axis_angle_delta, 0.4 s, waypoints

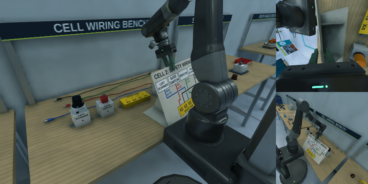R 373 -109 252, -50 -8 -87, 85 14 -50, 26. Base. Camera -154 504 553, 69 -51 -51, -59 -81 2

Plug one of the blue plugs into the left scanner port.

position: 0.0 0.0 0.0; rotation: -0.31 -0.88 -0.36 0.3; gripper: 0.0
base: 0.0 0.0 0.0
